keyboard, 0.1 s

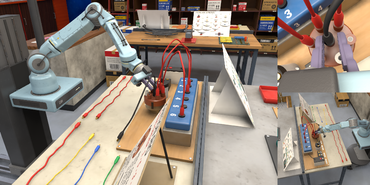R 59 431 972, 62 57 -55, -66 0 -75, 22. Base. Camera 575, -1 43 90, 100 3 0

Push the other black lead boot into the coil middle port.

> a3 r3 w3
